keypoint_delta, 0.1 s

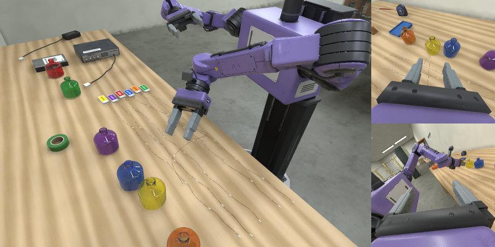R 17 300 927, 38 7 -92, -89 31 -34, 94. L -11 434 475, -36 56 -74, -81 21 55, 52. Camera 1403, 1 64 76, 100 -2 0

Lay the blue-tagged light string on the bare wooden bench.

R500500500 L486526494522489470513470485
